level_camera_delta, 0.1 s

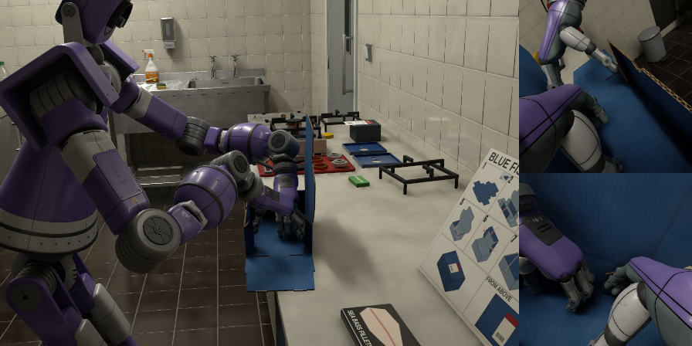R 25 509 1260, 0 94 35, 100 0 -1, 92, tips 16 -10 124, 21 98 125, 4 96 126, -12 97 122. L 37 543 1352, 1 100 0, 0 0 100, 55, tips 15 -11 124, 21 -81 125, 4 -82 125, -13 -83 121. Base. Camera 1420, -1 28 96, 100 4 0

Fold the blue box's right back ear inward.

R501500496501499500471t500528503i500487502m500492500r500496500 L499506502501500501501t499500500i500499501m500499501r500500500 B500500500
